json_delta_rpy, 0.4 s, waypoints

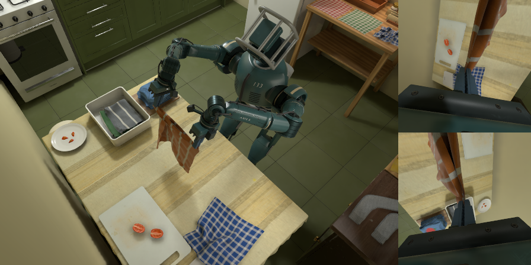R 580 -118 1202, 37 -11 -92, 93 7 37, 3. L 579 159 1203, 37 -8 -93, -93 -5 -37, 3. Base. Camera 972 652 2180, -37 -45 -82, -78 63 1

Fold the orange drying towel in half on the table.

{"right": {"position": {"x": -0.1, "y": -0.1, "z": 0.0}, "rotation": {"roll": -0.1, "pitch": 0.0, "yaw": 0.0}, "grip": 0.03}, "left": {"position": {"x": -0.1, "y": 0.4, "z": 0.1}, "grip": 0.03}}
